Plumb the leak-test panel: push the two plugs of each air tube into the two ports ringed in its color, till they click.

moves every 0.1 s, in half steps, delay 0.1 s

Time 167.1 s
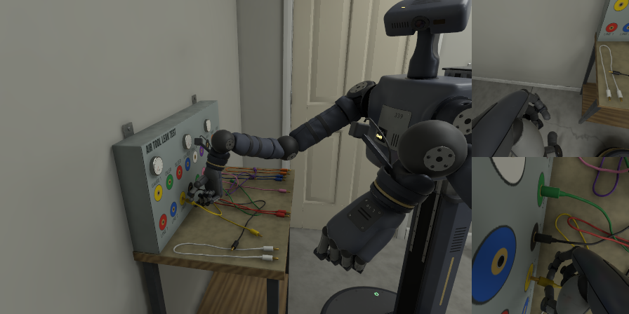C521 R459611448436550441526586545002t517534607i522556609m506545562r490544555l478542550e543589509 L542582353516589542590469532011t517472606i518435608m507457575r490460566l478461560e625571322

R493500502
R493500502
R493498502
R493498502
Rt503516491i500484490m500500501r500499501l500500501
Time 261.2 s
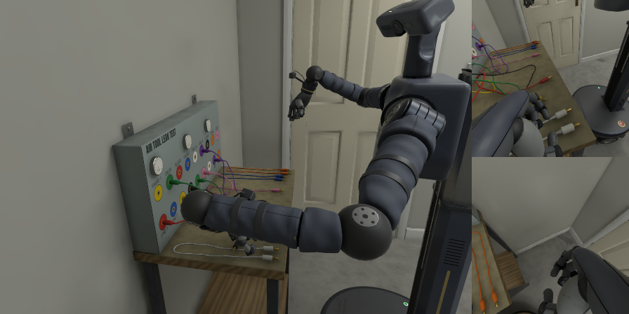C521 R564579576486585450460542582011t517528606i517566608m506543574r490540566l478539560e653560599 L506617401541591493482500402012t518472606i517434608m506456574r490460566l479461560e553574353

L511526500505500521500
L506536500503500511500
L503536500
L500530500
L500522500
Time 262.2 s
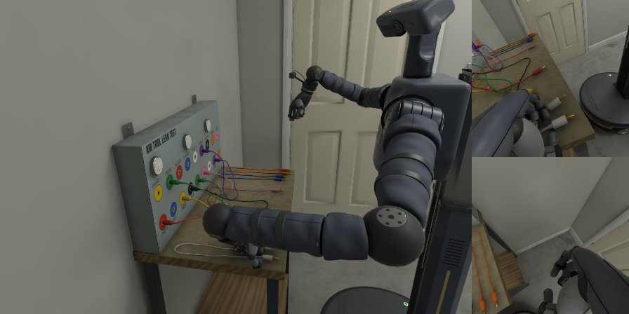C521 R564579576486585450460542582011t517528606i517566608m506543574r490540566l478539560e653560599 L510627401530595495483500401012t518472606i517434608m506456574r490460566l479461560e559571348

L511504497497500494500i500501500
L503508497497500489500
L500508500
hold
L500504500499500499500
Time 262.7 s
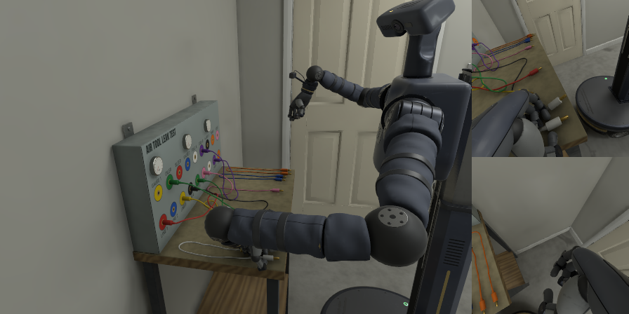C521 R564579576486585450460542582011t517528606i517566608m506543574r490540566l478539560e653560599 L512628401534594494483500401011t518472606i518435607m506456574r490460566l479461560e559573349

hold
hold
hold
hold
Lt499496500i500504500
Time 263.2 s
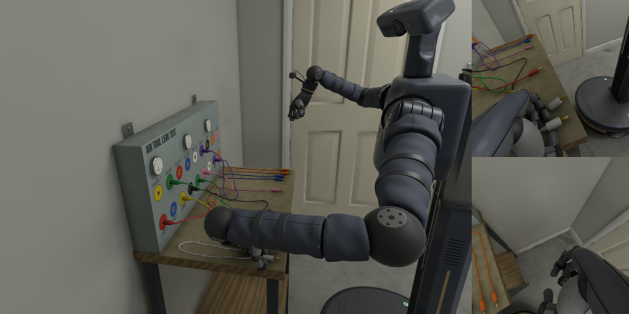C521 R565579576486585450460542582011t517528606i517566608m506543574r490540566l478539560e653560599 L512628401535594494483500401011t518472606i518435607m506456574r490460566l479461560e559573349

Lt500495500
Li501505500
Lt500497500i501505500
Li501505500
Lt500498500i500505500
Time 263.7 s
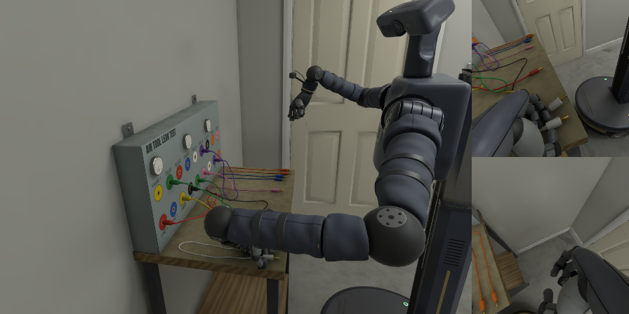C521 R565579576486585450460542582011t517528606i517566608m506543574r490540566l478539560e653560599 L512628401535594494483500401004t518467606i518439608m506457574r490460566l479461560e559573349

Lt500498500i500505500
Lt500498498i500505497
Lt502487492i503514491m500500497r500500497l500500498
Lt503478486i505522484l501500497
L500500497499498501500t503476485i505523484m500500497r500500497
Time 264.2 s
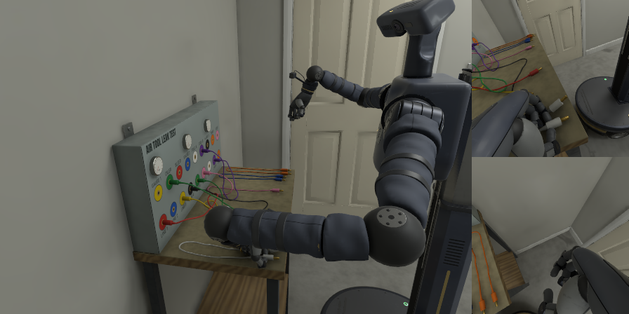C521 R565579576486585450460542582011t517528606i517566608m506543574r490540566l478539560e653560599 L512628401535594494483500401000t518465605i519442607m506457573r490460565l479461559e559573349

L501482501497490500500m501500497r500500497l501499497
L499462507493478499500m501500497r500500497
L493446521486460497500t503480488i504520487m500500497r500500497l500500498
L486438537480444497500t502484491i503516490m500500497r500500497l500500498
L482440550480436495500t502489494i502513493m500500497l500500498
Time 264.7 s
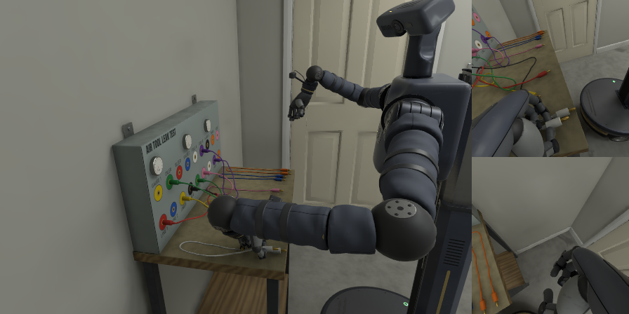C521 R564579576486585450460542582011t517528606i517566608m506543574r490540566l478539560e653560599 L511619404537593495506492400000t517464605i519442607m506456568r490460561l479460555e560563345

L481450557480434492500m500500497r500499497l500499498
L480460561481434488500t503486492i502515491m500500497l500499498
L477464564483434486500t504483490i499516490l500499498
L477468564484434485500t505480488i500518488m500499498r499499499
L478470565486434483500t505478486i505520486l500499499
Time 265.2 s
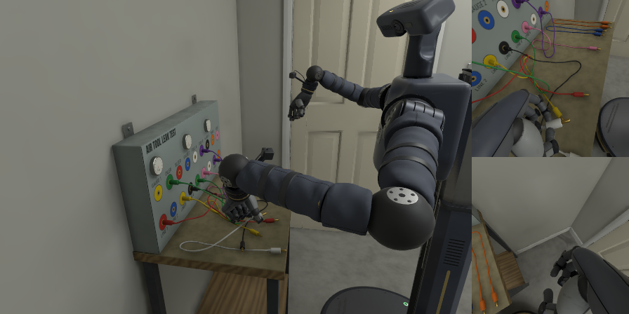C521 R564579576486585450460542582011t517528606i517566608m506543574r490540566l478539560e653560599 L506606420547588504559472425000t517464605i518443607m507456564r491459557l478459552e555565348

L478474568490434482500t504476484i505522484m500499499r499499499
L478474568491432480500r500499499
L478476565493432479500r500498499
L478478565495434479500t504477484
L478480565500434477500
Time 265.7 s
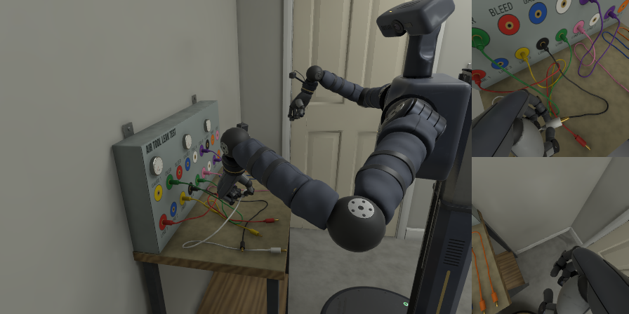C521 R564579576486585450460542582011t517528606i517566608m506543574r490540566l478539560e653560599 L500599439553580528585453475000t517464605i519442607m506455563r490457556l478458551e544574362

L478480565500434477500
L478482565503434477500
L480482567507434479500
L480486567508434480500
L478486565510434481500
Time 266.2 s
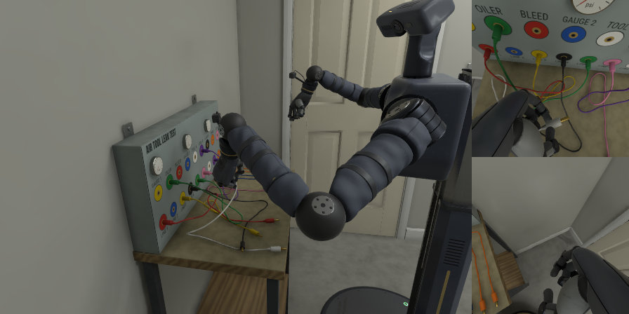C521 R564579576486585450460542582011t517528606i517566608m506543574r490540566l478539560e653560599 L494593459541568560573436524000t517464605i519442607m506455563r490457556l478458551e535579377

L478488565514434483500t504479486i505521485
L477488564515434484500t504480487i505521486
L471488561517434486500t503484490i504517489m500499499r500499499l500500499
L464488560518434487500t502488493i503513492m500499498r500499498
L455490557520436488500t501490495i502511494m500499499r500500499e488510555
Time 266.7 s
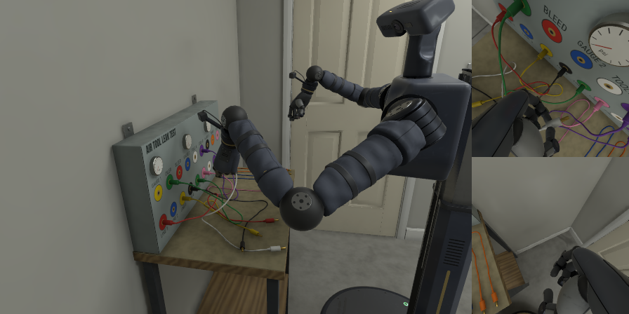C521 R564579576486585450460542582011t517528606i517566608m506543574r490540566l478539560e653560599 L485590477504555584537422549001t517464605i518442607m506455562r490456555l478458550e530583393

L451492550518440493500t502489495
L455494535516452496500t502488494i502512493m500501501r500500501
L465498522510468498500t503485492i503514491l500500501
L480500506
L494500500503496500500t502489495i502511494
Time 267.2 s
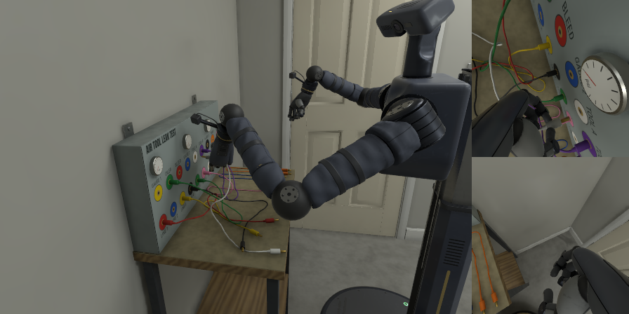C521 R564579576486585450460542582011t517528606i517566608m506543574r490540566l478539560e653560599 L473588488470544585512414549001t517465605i519443607m506455562r490456555l478458550e528585403

hold
L501500499500500500500l501500500
hold
hold
hold
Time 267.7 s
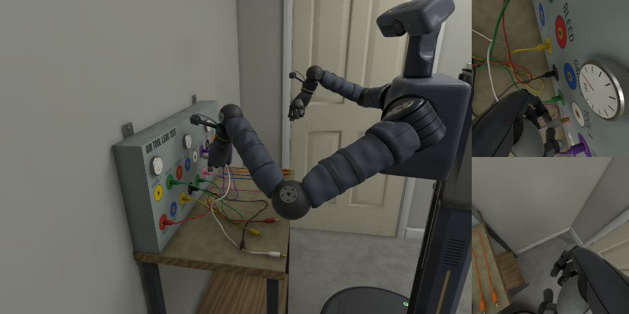C521 R564579576486585450460542582011t517528606i517566608m506543574r490540566l478539560e653560599 L472588488470544585511413549001t517465605i518443608m506455562r490456556l478458551e528585403

hold
L494498500497500494500
L490498499496500490500t502487494i503512493
L489498500498502493500
L490498502
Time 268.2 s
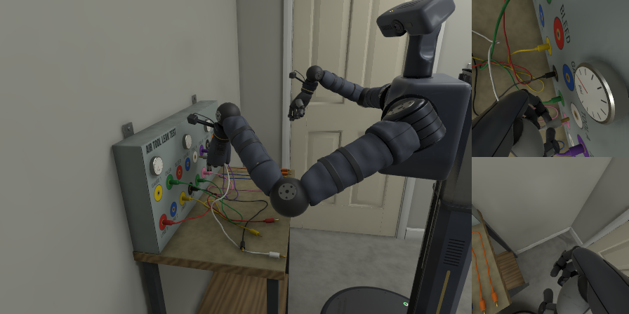C521 R564579576486585450460542582011t517528606i517566608m506543574r490540566l478539560e653560599 L471588487472546584507414550001t517465605i519443608m506455562r490456556l478458551e527583405

L492498503
L493500502
L496500501
hold
hold
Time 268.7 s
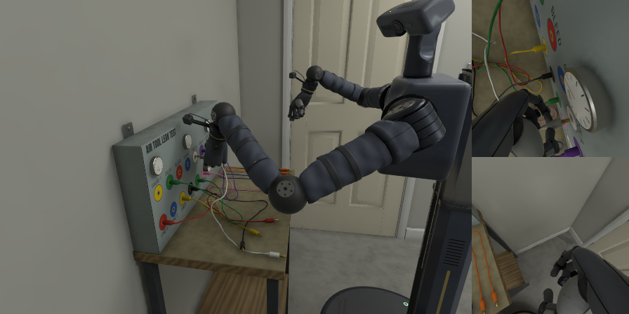C521 R564579576486585450460542582011t517528606i517566608m506543574r490540566l478539560e653560599 L469587488473546584507414550001t517465606i520442608m506455562r490456556l478458551e527582406

hold
hold
L500500500498492493500
L499502501497486489500
L497500503497490492500
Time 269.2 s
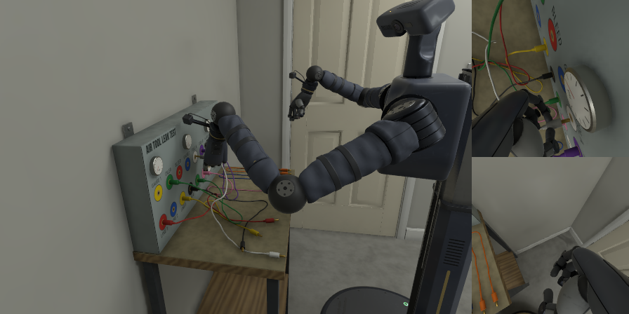C521 R564579576486585450460542582011t517528606i517566608m506543574r490540566l478539560e653560599 L469588488471548583503414550001t517465606i520442608m506455562r490456556l478458551e526582407

L496502501
L493500502
L493500502
L493500502
L493498502
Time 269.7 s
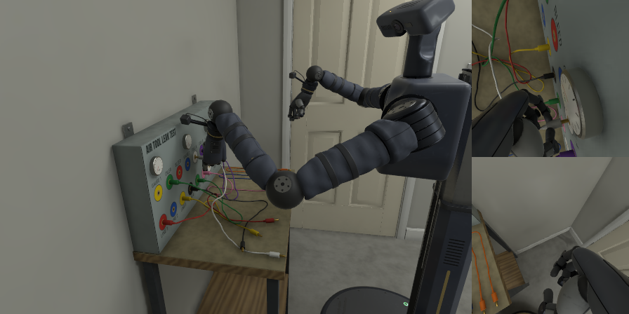C521 R564579576486585450460542582011t517528606i517566608m506543574r490540566l478539560e653560599 L467588488470549582499414551001t516465605i520442608m506455562r490456556l478458551e526581409

L491496497t504485492i502515491m500500501
L490494493500496500500t505482489i503518488
L487494493499484499500t505480487i503520486
L489494497497474500500t506477485i505521484
L486494500497474506500t506474483i506524482
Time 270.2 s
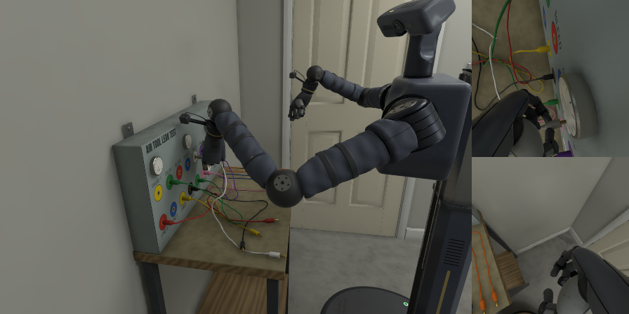C521 R565579576486585450460542582011t517528606i517566608m506543574r490540566l478539560e653560599 L466587488464550579495415552000t515464605i519443607m506455563r490456556l478458551e525580410

L480494503499478510500t506473481i506525480
L476492502
L473494502501498501500
L475492503500502500500
L473492505500502500500
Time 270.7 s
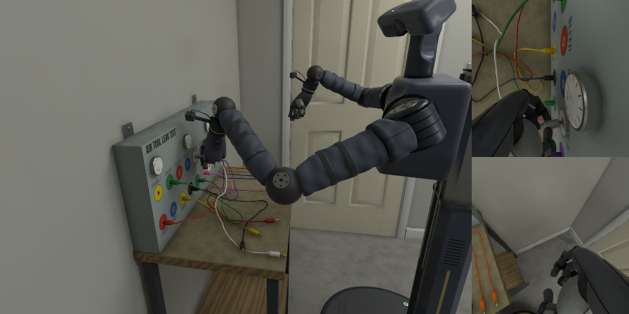C521 R565579576486585450460542582011t517528606i517566608m506543574r490540566l478539560e653560599 L464586488455550574492415552000t512461604i518440608m506455563r490456556l478458551e525580413

L472496503
L470498502
L469498503t510478484i507529480
L470496505
hold
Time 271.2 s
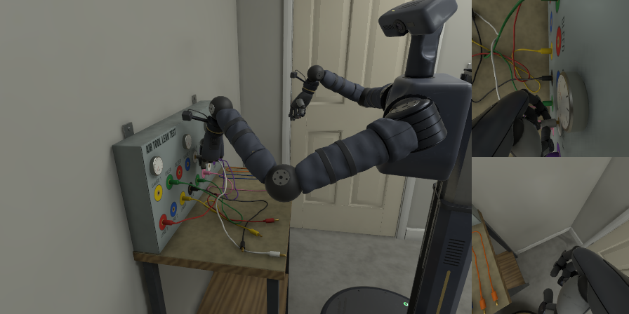C521 R565579576486585450460542582011t517528606i517566608m506543574r490540566l478539560e653560599 L463586489455551574492415553000t511460603i518439607m506455563r490456556l478458551e525579414

hold
L475496503501500501500
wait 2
L475498500
L476500499e496488496
L473498499
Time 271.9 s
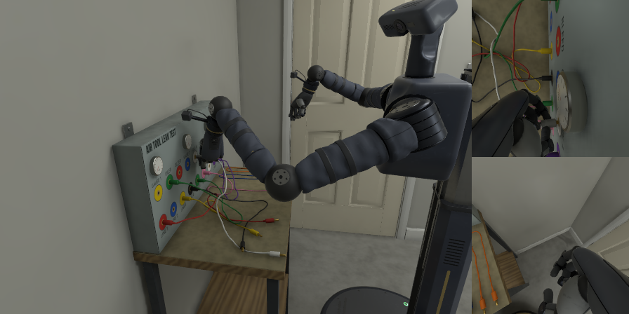C521 R565579576486585450460542582011t517528606i517566608m506543574r490540566l478539560e653560599 L463586489456550574492415553000t511460603i518439607m506455563r490456556l478458551e524579413

L472498500
L470500502
hold
L470500502
hold
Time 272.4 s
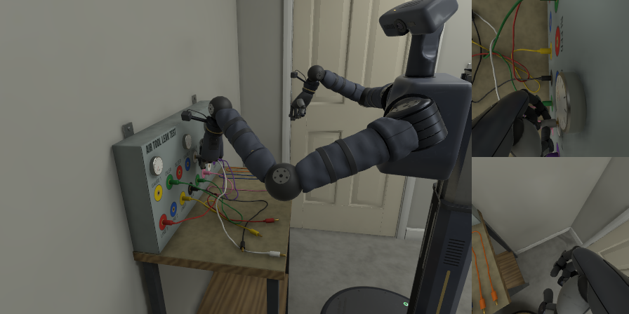C521 R566579576486585450460542582011t517528606i517566608m506543574r490540566l478539560e653560599 L463586489456550574492415553000t511460603i518439607m506455563r490456556l478458551e524578413

hold
L473500499
L473500496
L472500498
L469500498
hold
L467502499
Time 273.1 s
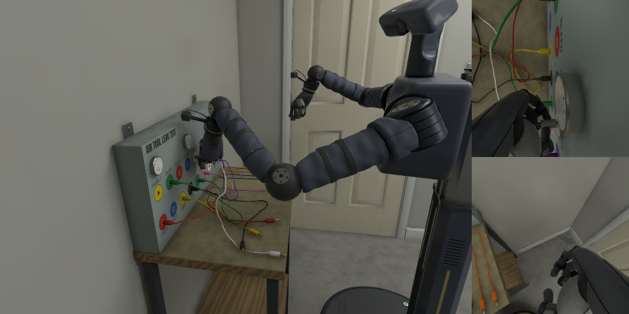C521 R566579576486585450460542582011t517528606i517566608m506543574r490540566l478539560e653560599 L463586488456550574492415553000t510460603i518439607m506455563r490456556l478458551e524578413

hold
hold
hold
L484500499t510480487i506526483m500500501r500501501l500501501
L493500499t509492497i503515492m500500502r499500503l501502502
